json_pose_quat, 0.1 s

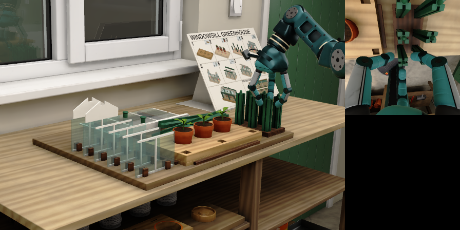R 316 -422 1026, -2 -12 -99, -94 -33 6, 41, tips 0 -29 152, 25 14 152, -25 14 152. Base. Camera 534 1150 1380, 4 -97 -25, -100 -5 3
{"arm": {"position": [0.316, -0.422, 1.026], "rotation": [0.055, 0.816, -0.575, 0.026], "gripper": 0.041, "thumb": [0.000, -0.029, 0.152], "index": [0.025, 0.014, 0.152], "middle": [-0.025, 0.014, 0.152]}, "base": [0.000, 0.000, 0.000]}

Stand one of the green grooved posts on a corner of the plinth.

{"arm": {"position": [0.316, -0.423, 1.021], "rotation": [0.056, 0.816, -0.575, 0.027], "gripper": 0.042, "index": [0.025, 0.015, 0.152], "middle": [-0.025, 0.015, 0.152]}}
